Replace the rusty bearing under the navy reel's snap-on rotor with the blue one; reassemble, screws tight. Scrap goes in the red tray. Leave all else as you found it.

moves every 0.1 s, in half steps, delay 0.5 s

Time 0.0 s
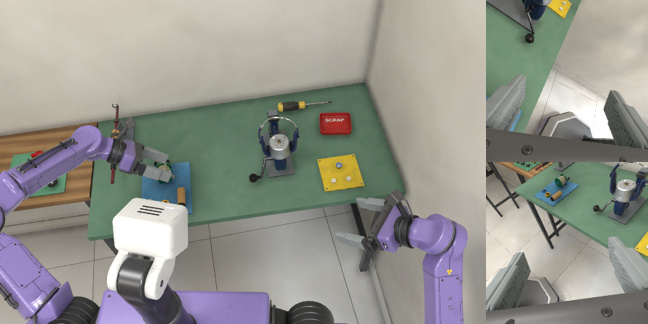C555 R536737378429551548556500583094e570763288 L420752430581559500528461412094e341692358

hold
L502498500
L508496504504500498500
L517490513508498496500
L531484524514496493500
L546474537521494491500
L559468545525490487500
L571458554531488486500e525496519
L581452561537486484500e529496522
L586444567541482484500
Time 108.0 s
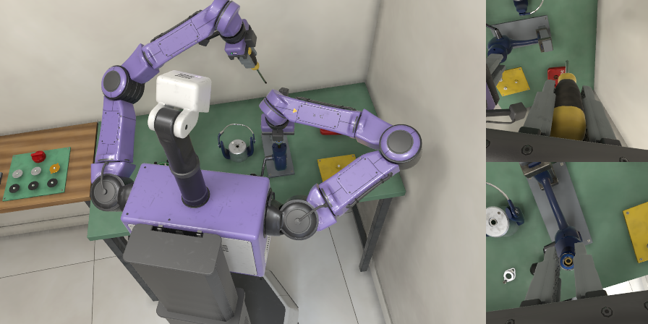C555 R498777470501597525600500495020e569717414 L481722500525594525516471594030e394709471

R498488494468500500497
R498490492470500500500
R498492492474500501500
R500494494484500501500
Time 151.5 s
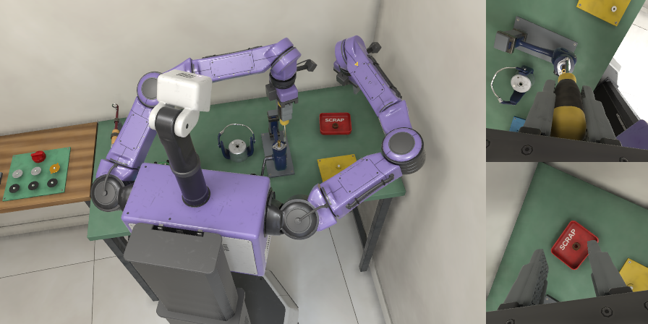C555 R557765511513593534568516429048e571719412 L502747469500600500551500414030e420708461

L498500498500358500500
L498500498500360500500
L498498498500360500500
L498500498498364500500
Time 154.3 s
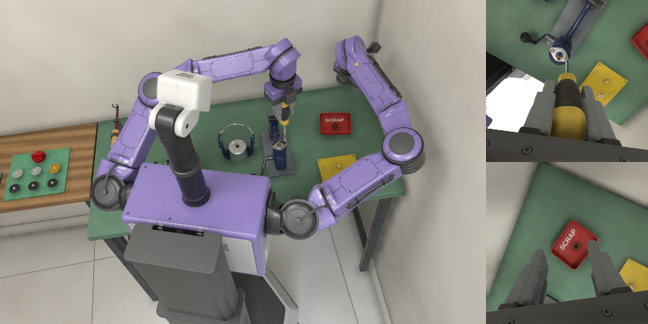C555 R557765511513593534568516429048e571719412 L502747469500600500578500563030e420710462

L500506502500616500500
L500506502500634500500
L500506502500640500500
L502506502500640500500
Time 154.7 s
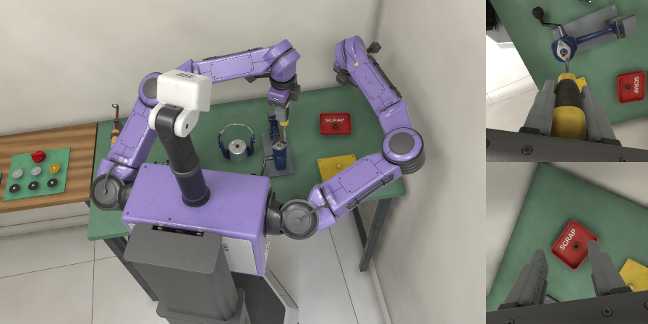C555 R557765511513593534568516428048e571719412 L502748469500600500536500593030e420712463

L502506502500640500500
L502506500500640500500
L502506500500640500500
L502506500500640500500
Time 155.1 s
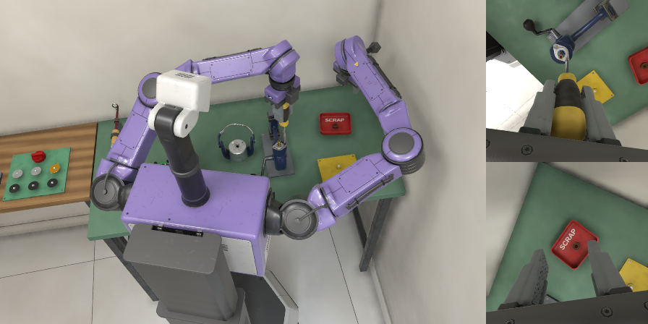C555 R557765511513593534568516429048e571719412 L502748469500600500582500557030e420710463

L502506500500640500500
L502506500500640500500
L502506500500640500500
L500506500500640500500
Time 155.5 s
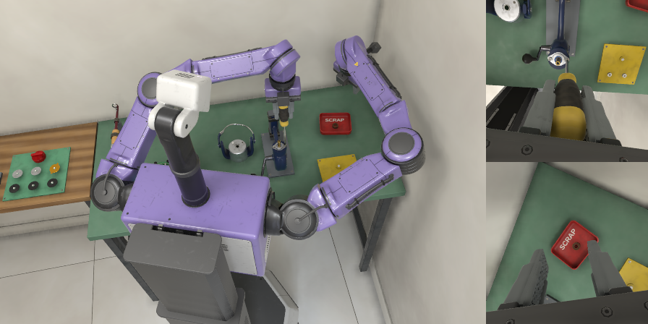C555 R557765511513593534568516428048e571719412 L502748469500600500598500481030e420709462

L500506498500640500500
L500506498500640500500
L500506498500640500500
L500506500500640500500
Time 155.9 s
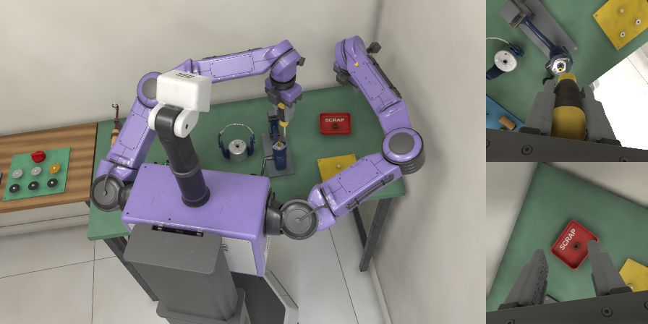C555 R557765511513593534568516429048e571719412 L502748469500600500555500417030e420708461

L500506500500640500500
L500506500500640500500
L500506498500640500500
L500506498500640500500
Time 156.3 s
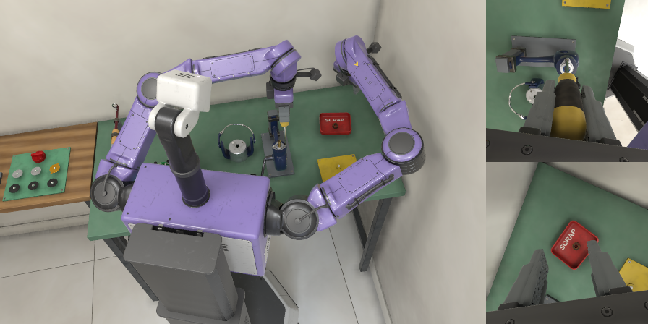C555 R557765511513593534568516429048e571719412 L503748469500600500479500402030e420707460

L500506500500640500500
L498506500500634500500
L500506500500596500500
L500506500500554500500
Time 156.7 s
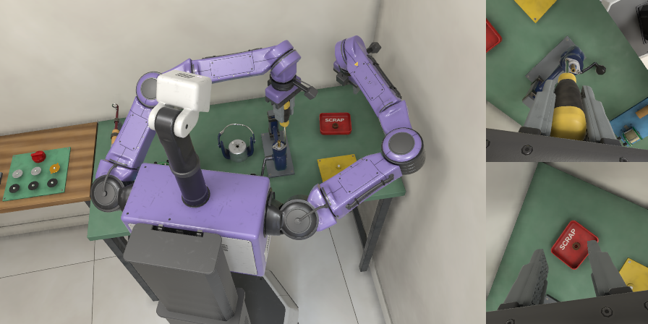C555 R557765511513593534568516429048e571719412 L502748469500600500416500446030e420707460

hold
hold
hold
L500498500500486500500
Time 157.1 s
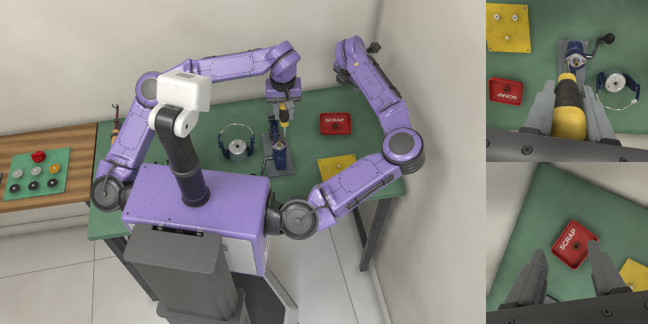C555 R557765511513593534568516429048e571719412 L502748469500600500402500520030e420706460

L500490500500466500500
L500488500500428500500
L502490500500394500500
L500496500500370500500
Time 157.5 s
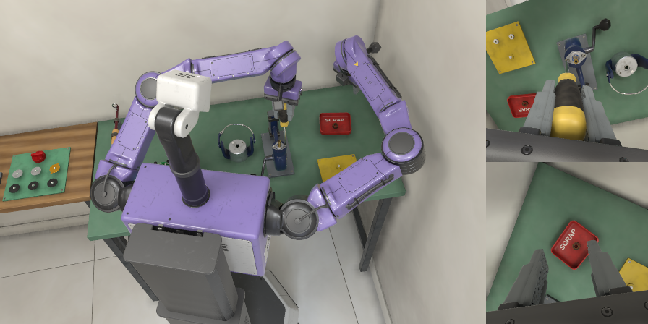C555 R557765511513593534568516429048e571719412 L502748468500600500406500534030e420706460

L500500500500362500500
L500500502500360500500
L500500502500360500500
L500500502500358500500
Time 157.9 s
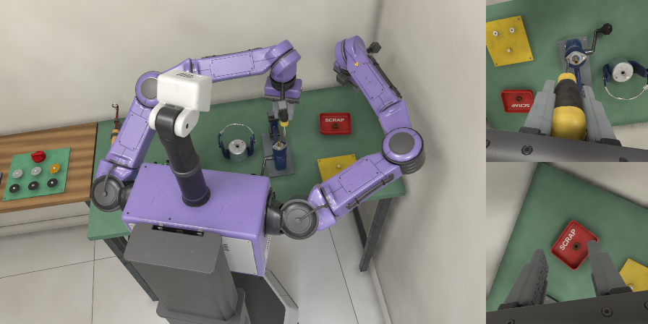C555 R557765511513593534568516428048e571719412 L502747469500600500401500510030e420706459

L500500502500358500500
L500500502500358500500
L500498500500360500500
L498498500500360500500
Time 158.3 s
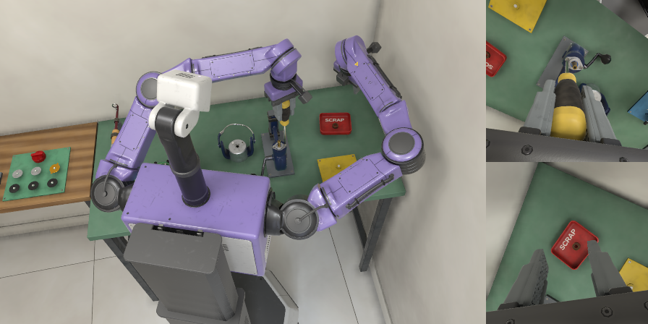C555 R557765511513593534568516428048e571719412 L503747469500600500423500437030e420706459

L498498500500360500500
L498500500500358500500
L498500500500358500500
L498500500500358500500
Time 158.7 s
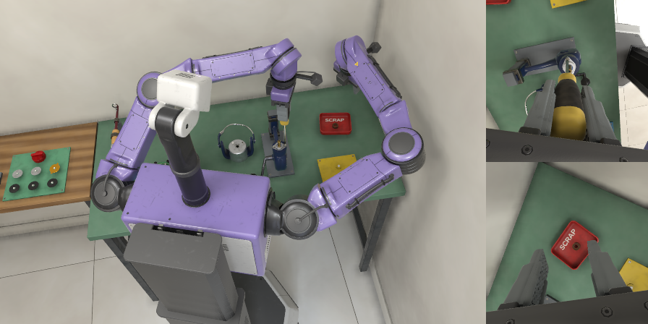C555 R557765511513593534568516428048e571719412 L503747469500600500493500400030e421707460

L498500500500360500500
L498500500500360500500
L498500500500360500500
L498498498500358500500
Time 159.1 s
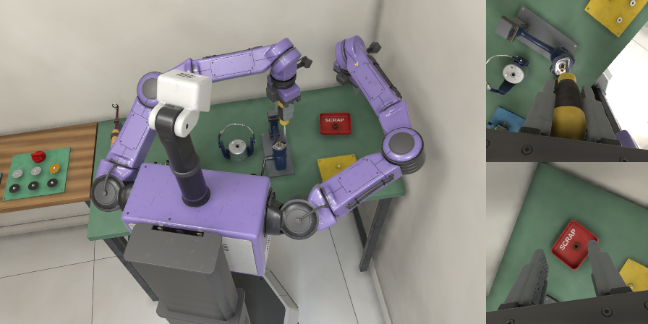C555 R557765511513593534568516429048e571719412 L502747469500600500568500426030e420708461

L498498498500358500500
L498498498500358500500
L498502498498364500500
L498508498498388500500
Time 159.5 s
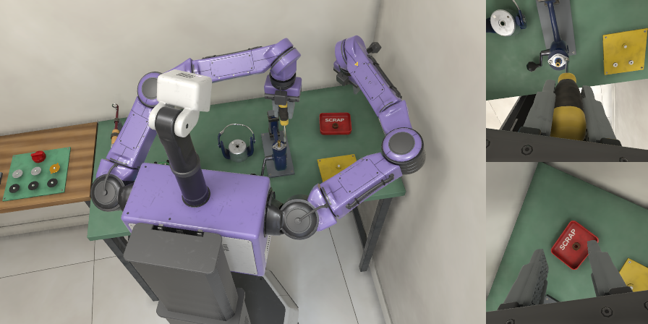C555 R557765511513593534568516428048e571719412 L502747469500600500600500499030e420709462

L498514498498428500500
L500514500500500500500
L500508502500566500500
L500506502500614502500
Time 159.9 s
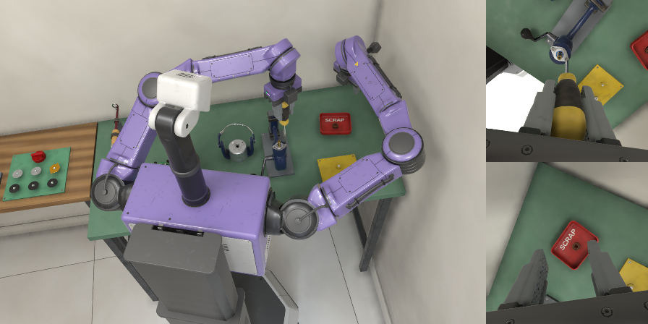C555 R557765511513593534568516428048e571719412 L502747469500600500569500572030e420710462

L500506502500634502500
L500506502500640502500
L500506502500640500500
L500506500500640500500
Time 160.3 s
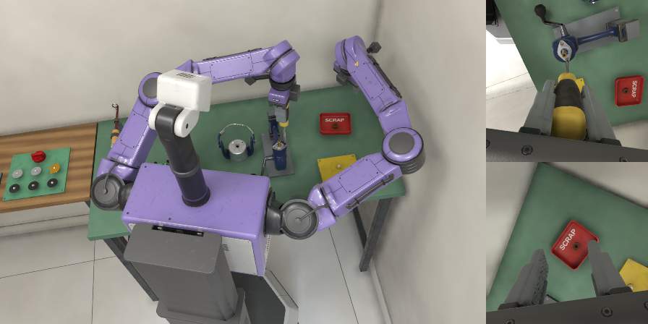C555 R557765511513593534568516429048e571719412 L502748469501600500542500591030e420711463

L500506500502640500500
L502506500502640500500
L502506500500640500500
L502506502500640502500
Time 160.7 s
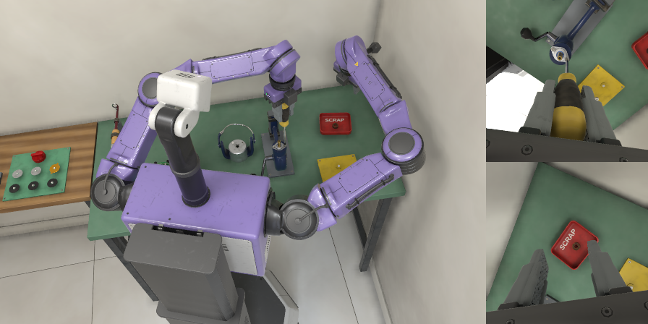C555 R557765511513593534568516429048e571719412 L502748469500600499592500539030e420710462

L502506500500640500500
L502506500500640500500
L500506500500640500500
L500506500500640500500
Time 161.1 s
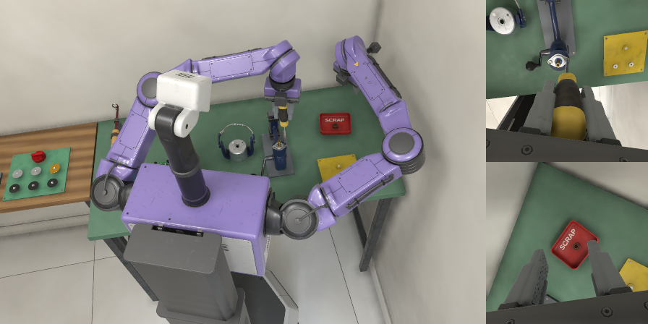C555 R557765511513593534568516428048e571719412 L502748469501600500593499462030e420709462

L502506500500640500500
L502506500500640500500
L500506498500640500500
L500506498500640500500
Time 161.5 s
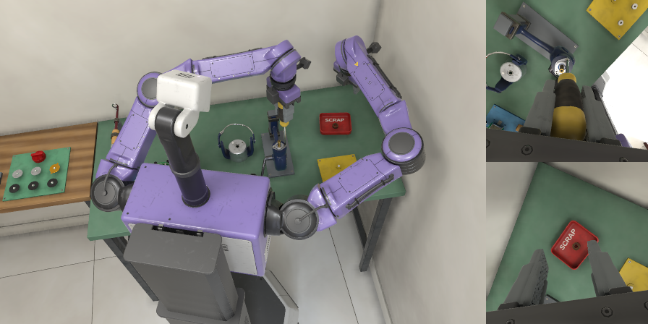C555 R557765511513593534568516429048e571719412 L502748469500600500538500407030e420708461

L500506498500640500500
L500506498500640500500
L500506500500642500500
L498506500500642500500
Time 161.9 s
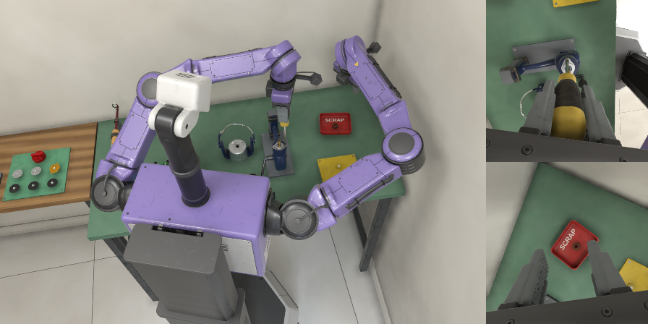C555 R557765511513593534568516429048e571719412 L503748469500600499461500408030e420707460

L498506500500634500500
L500506500500596500500
hold
hold
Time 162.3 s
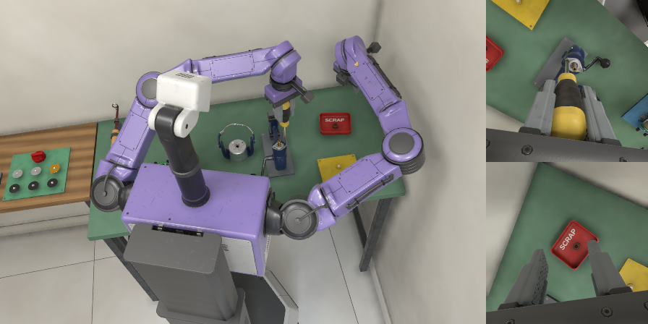C555 R557765511513593534568516429048e571719412 L502748469500600500407500463030e420706460

hold
hold
L500498500500488500500
L500490500500466500500
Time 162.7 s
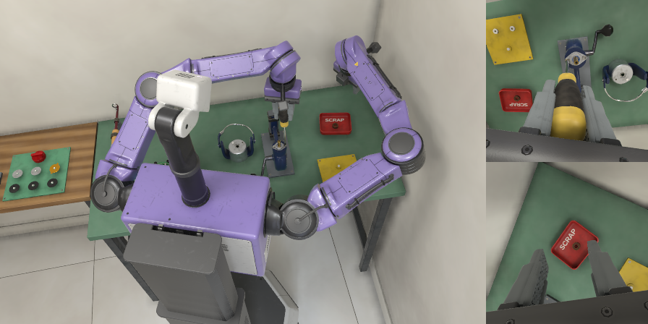C555 R557765511513593534568516429048e571719412 L502749469501600500405501530030e420706460

L500488500500428500500
L500490500500394500500
L500496500500372500500
L500500500500362500500
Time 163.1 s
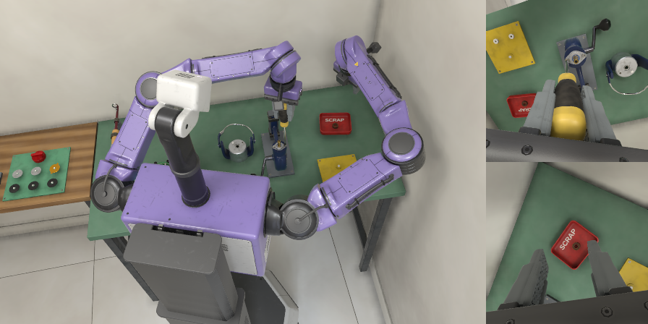C555 R557765511513593534568516429048e571719412 L502749468500600500405500533030e420706460

L502500502500360500500
L502500502500360500500
L500500502500360500500
L498500500500358500500
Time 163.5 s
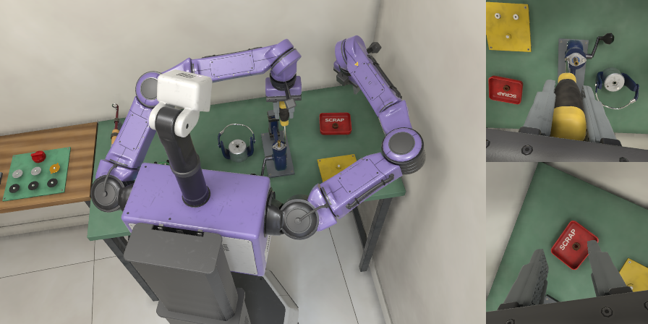C555 R557765511513593534568516428048e571719412 L502747469500600500402500482030e420706459

L498500502500358500500
L498498502500358500500
L500498502500360500500
L500498500500360500500
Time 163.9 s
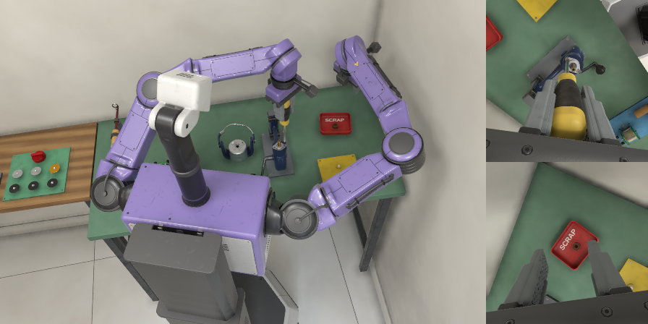C555 R557765511513593534568516428048e571719412 L503747469500600500445500417030e420706460

L498500500500358500500
L498500500500358500500
L496500500500358500500
L498500500500360500500
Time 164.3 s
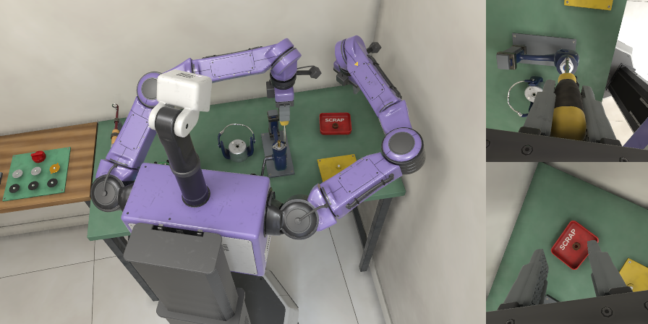C555 R557765511513593534568516428048e571719412 L502747469500600500523500403030e420707460

L498500498500360500500
L498498498500358500500
L498498498500358502500
L498498498500358500500
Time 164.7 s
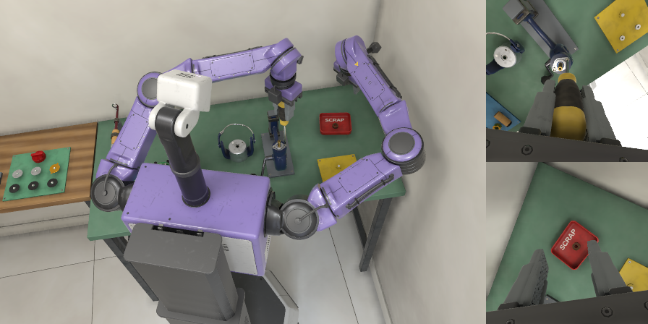C555 R557765511513593534568516428048e571719412 L502747469500600500587500450030e420708461

L498500498500360500500
L500502498500364500500
L498508500498388500500
L500514500498426500500
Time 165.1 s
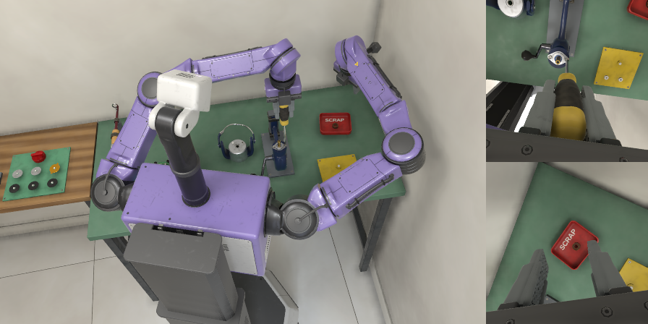C555 R557765511513593534568516428048e571719412 L502747469500600500596500529030e420709462

L500514500500500500500
L500508500500568500500
L500506500500616500500
L500506502500636500500
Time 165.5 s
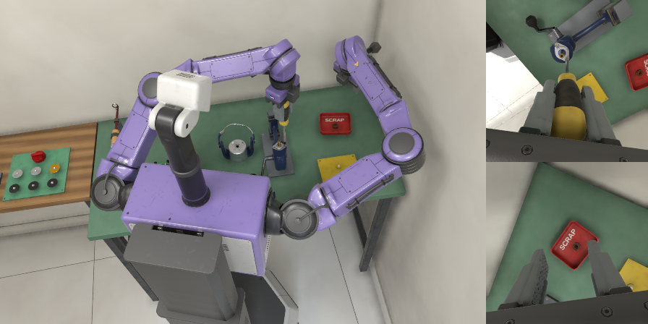C555 R557765511513593534568516428048e571719412 L502747469500600500548500588030e420710463

L500506502500640500500
L500506502500642500500
L500506500500642500500
L502506500502642500500
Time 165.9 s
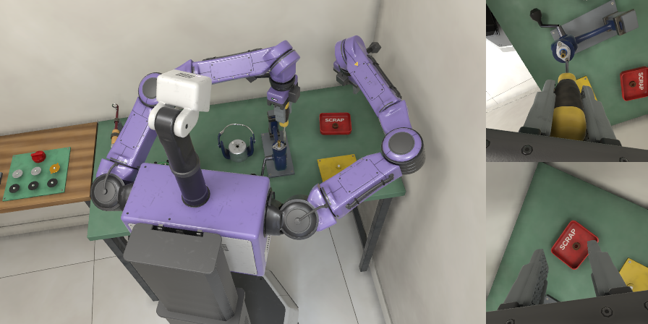C555 R557765511513593534568516429048e571719412 L502749469500600500563500578030e420711463

L502506500502642502500
L502506500500642500500
L502506502500642500500
L502506502500642500500
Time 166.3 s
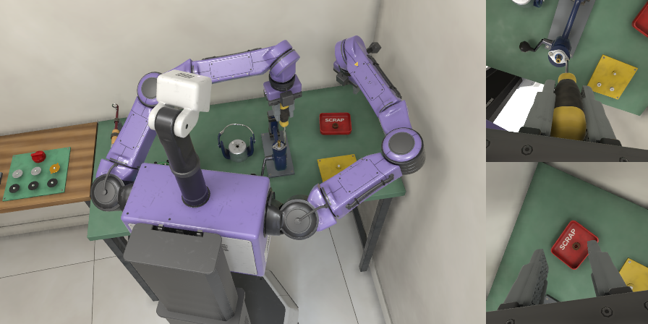C555 R557765511513593534568516429048e571719412 L502749469501600500600499510030e420710462

L502506500500642500500
L502506500500642500500
L502506498500642500500
L500506500500642500500
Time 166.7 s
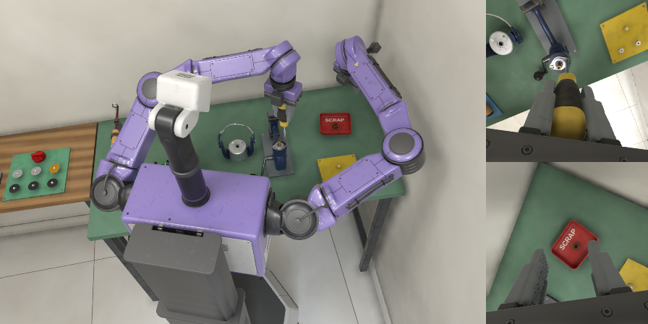C555 R557765511513593534568516428048e571719412 L502749469500600500576500435030e420708461

L500506498500644500500
L500506498500644500500
L500506498500646500500
L500506498500638500500
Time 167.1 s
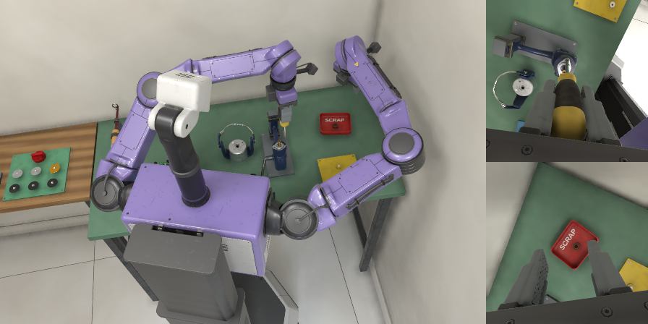C555 R557765511513593534568516429048e571719412 L503749469500600500507499400030e420708461

L500506500500602500500
L500506500
hold
L500506500500512500500
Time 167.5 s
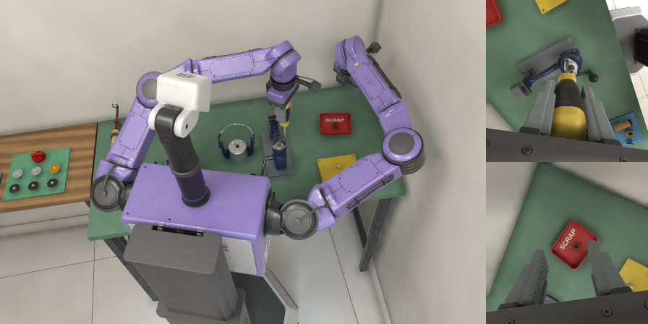C555 R557765511513593534568516429048e571719412 L503749469500600500434500425030e420707460

hold
hold
L500502500500496500500
L500496500500486500500
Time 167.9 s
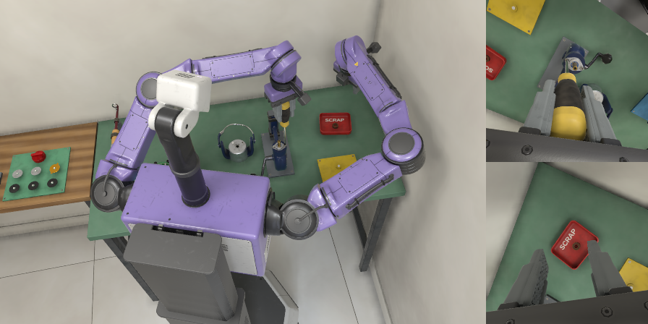C555 R557765511513593534568516429048e571719412 L502749469500600500409500458030e420707460

L500476500500484500500
L500454500
L500438498
R494496498498500500500 L500442500502498500500
R472484496490496505500 L497468514508494492500
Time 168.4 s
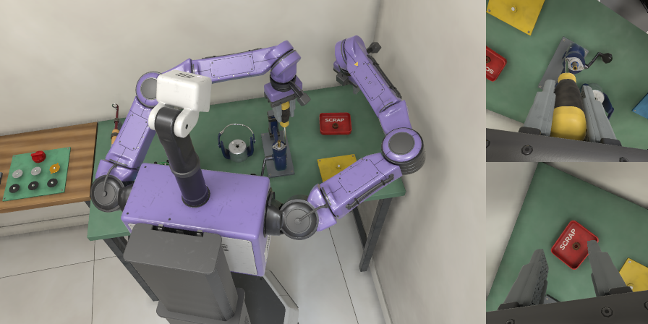C555 R557765511513593534568516428048e571719412 L502749469500600500410500456030e420707460

R444470495481492513500 L496498530517490483500
R416456493473490518500 L491520544525486475500
R398446492469488522500 L489528547528482470500
R392442490467486522500 L489528549530480468500
